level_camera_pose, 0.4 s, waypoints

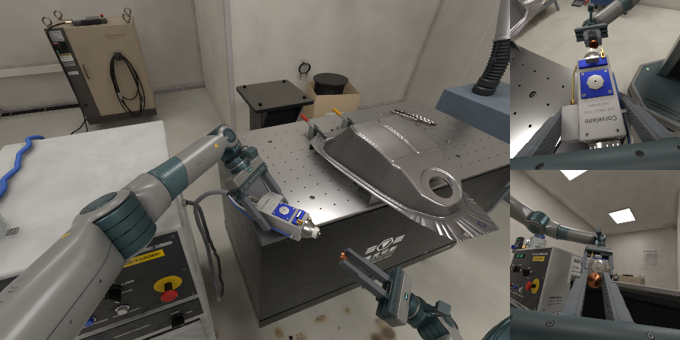R 236 582 349, -79 -38 48, 53 -1 85, 26. L 57 558 479, 57 74 -35, -53 1 -85, 98. Camera 579, 0 63 77, 100 0 0
R559645337421462548553499585026 L514639370557574465447501415098

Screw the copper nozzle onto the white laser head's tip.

R559645337421462549553499585000 L514639369557574465447500415088
